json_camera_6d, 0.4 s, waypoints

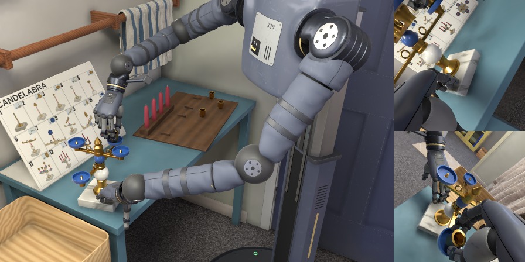R -268 9 1391, -2 87 49, -33 46 -82, 23, tips 15 26 125, 24 64 126, 6 64 126, -10 40 66, -22 39 60. L -235 241 1287, -20 80 56, 51 57 -64, 96, tips 15 12 123, 21 -106 124, 4 -106 125, -13 -107 122, -28 -104 102. Base. Camera 882, 3 -87 -49
{"right": {"position": [-0.268, 0.009, 1.391], "rotation": [0.942, 0.182, -0.281, -0.334, 0.456, -0.825], "gripper": 0.023, "thumb": [0.015, 0.026, 0.125], "index": [0.024, 0.064, 0.126], "middle": [0.006, 0.064, 0.126], "ring": [-0.010, 0.040, 0.066], "little": [-0.022, 0.039, 0.060]}, "left": {"position": [-0.235, 0.241, 1.287], "rotation": [0.837, -0.160, 0.524, 0.510, 0.574, -0.640], "gripper": 0.096, "thumb": [0.015, 0.012, 0.123], "index": [0.021, -0.106, 0.124], "middle": [0.004, -0.106, 0.125], "ring": [-0.013, -0.107, 0.122], "little": [-0.028, -0.104, 0.102]}, "base": [0.000, 0.000, 0.000]}

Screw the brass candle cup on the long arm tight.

{"right": {"position": [-0.268, 0.009, 1.391], "rotation": [0.903, 0.228, -0.363, -0.428, 0.436, -0.791], "gripper": 0.005, "thumb": [0.017, 0.048, 0.118], "index": [0.022, 0.054, 0.123], "middle": [0.006, 0.056, 0.121], "ring": [-0.010, 0.040, 0.063], "little": [-0.021, 0.039, 0.057]}, "left": {"position": [-0.235, 0.243, 1.289], "rotation": [0.837, -0.162, 0.524, 0.514, 0.564, -0.647], "gripper": 0.096, "thumb": [0.015, 0.012, 0.123], "index": [0.021, -0.105, 0.124], "middle": [0.003, -0.106, 0.126], "ring": [-0.013, -0.107, 0.122], "little": [-0.028, -0.104, 0.102]}, "base": [0.000, 0.000, 0.000]}
